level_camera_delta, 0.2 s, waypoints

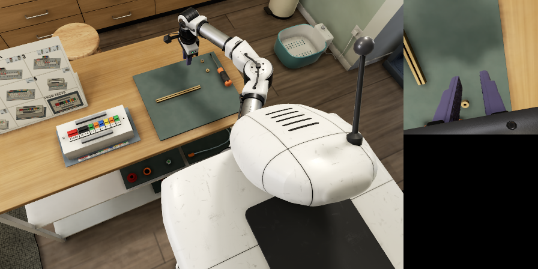R 13 1026 870, 0 100 -1, -41 0 91, 26. Base. Camera 1118, 7 89 44, 100 -8 0

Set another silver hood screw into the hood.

R543508538501500500500 B500500500
